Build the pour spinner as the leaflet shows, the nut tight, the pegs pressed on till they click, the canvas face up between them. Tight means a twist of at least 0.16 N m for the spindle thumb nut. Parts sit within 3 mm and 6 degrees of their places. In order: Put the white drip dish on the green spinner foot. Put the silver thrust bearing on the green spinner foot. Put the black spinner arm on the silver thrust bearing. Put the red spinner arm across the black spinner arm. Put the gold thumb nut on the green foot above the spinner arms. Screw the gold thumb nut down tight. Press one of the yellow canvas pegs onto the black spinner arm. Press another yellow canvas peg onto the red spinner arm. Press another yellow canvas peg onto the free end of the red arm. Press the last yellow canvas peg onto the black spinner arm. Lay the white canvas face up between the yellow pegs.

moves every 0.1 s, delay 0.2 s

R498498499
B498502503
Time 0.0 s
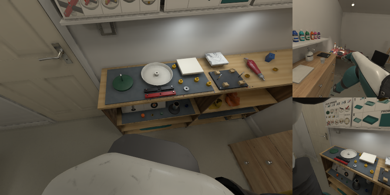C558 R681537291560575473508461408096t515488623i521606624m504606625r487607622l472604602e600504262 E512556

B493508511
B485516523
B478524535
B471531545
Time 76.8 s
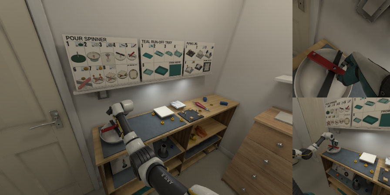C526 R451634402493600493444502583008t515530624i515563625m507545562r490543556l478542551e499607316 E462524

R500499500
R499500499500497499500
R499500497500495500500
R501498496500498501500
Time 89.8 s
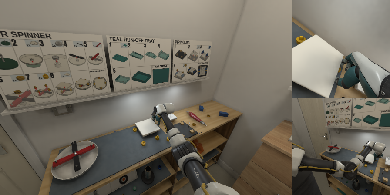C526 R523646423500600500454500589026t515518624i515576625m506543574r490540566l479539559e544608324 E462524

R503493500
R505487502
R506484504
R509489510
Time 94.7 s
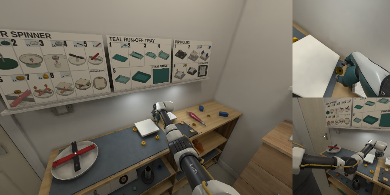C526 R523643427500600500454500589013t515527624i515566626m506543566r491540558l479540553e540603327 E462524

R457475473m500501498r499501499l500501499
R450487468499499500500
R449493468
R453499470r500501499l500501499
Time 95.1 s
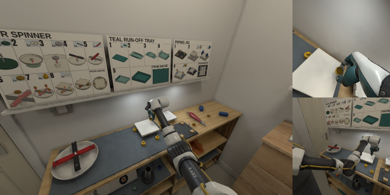C526 R510632420500600501454500589013t515527624i515566625m506544563r490541557l479541552e539607325 E462524

R459501474
R469503480
R478501486
R488500492
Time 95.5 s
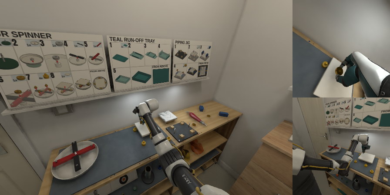C526 R493632409500600500454500589013t515527624i515566625m506544563r490542556l478542551e530615319 E462524

hold
hold
hold
hold
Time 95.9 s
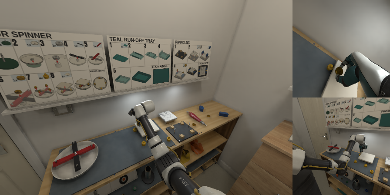C526 R488633407500600500454500589013t515527624i515566625m506544563r490542556l478542551e526617317 E462524

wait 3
R500498499
hold
hold
R500497499 B500503500
B499512500
B498525500
B497538500
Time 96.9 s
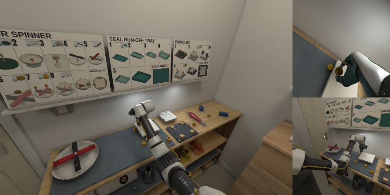C526 R488634406500600499454500589013t515527624i515566625m506544563r490542556l478542551e524617316 E462524

B497549500
B497558500
B496562499
B496564499
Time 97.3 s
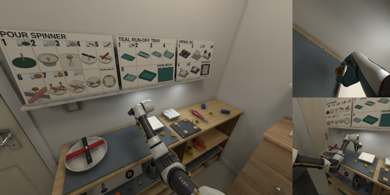C526 R487633406500600500454500589013t515527624i515566625m506544563r490542556l478542551e526617318 E462524

B496562500
B496559500
B496551500
B497541500
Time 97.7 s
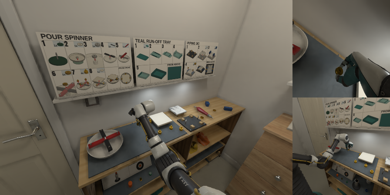C526 R489633407500600500454500589013t515527624i515566625m506544563r490542556l478542551e528617320 E462524

B498529500
B499515500
hold
hold
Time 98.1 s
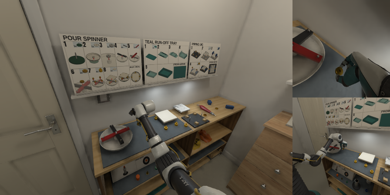C526 R490633408500600500454500589013t515527624i515566625m506544563r490542556l478542551e528617320 E462524

hold
hold
hold
hold
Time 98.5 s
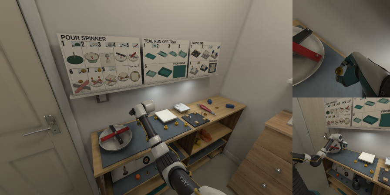C526 R489634407500600499454500589013t515527624i515566625m506544563r490542556l478542551e525617317 E462524

Rt500511497m500501500r500501500
hold
hold
hold
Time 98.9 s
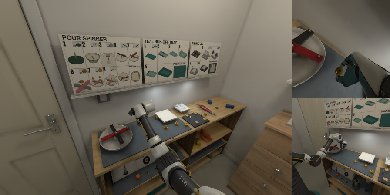C526 R489633407500600500454500589013t515527624i515566625m506545563r490543556l478542551e526617318 E462524

R498497498500499500500
R492494494500495500500
R485490490500489500500
R478486485501481500500
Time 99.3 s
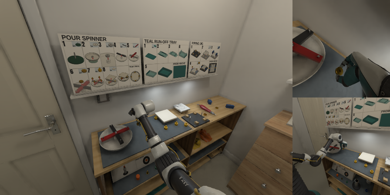C526 R488633407500600499453500588014t515527624i515566625m506545563r490543556l478542551e526617317 E462524

R472484482500476500500
R468483480500472500500
R466483479500469500500
R466484478500468500500
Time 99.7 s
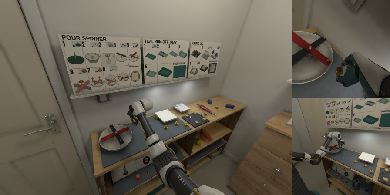C526 R480629401500600500432500574014t515527624i515566625m506545563r490543556l478542551e523616318 E462524

R466486478500468501500
R466489478500468501500
R466493479500469500500
R468497480500471500500
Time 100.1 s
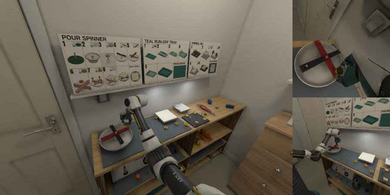C526 R467624394500600500408500539014t515527624i515566625m506545563r490543556l478542551e516611320 E462524

R471502482500475500500
R477506485500480500500
R483507488500487500500
R491505492500493500500
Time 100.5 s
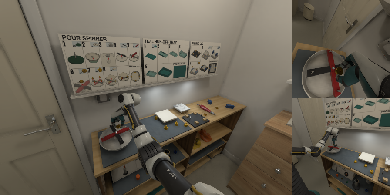C526 R455624387500600500400500503014t515527624i515566625m506545563r490543556l478542551e507605321 E462524

hold
hold
hold
R500499499
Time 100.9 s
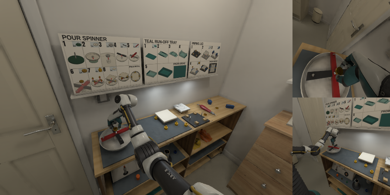C526 R452626385500600500400500494014t515527624i515566625m506545563r490543556l478542551e504604320 E462524

R500500499
R500502499
R500503499
R500504499
R500503499
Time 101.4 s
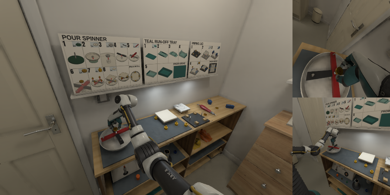C526 R452627385500600500400500494014t515527624i515566625m506545563r490543556l478542551e504604320 E462524

R500503498
R500503498
R500504498
R500503498
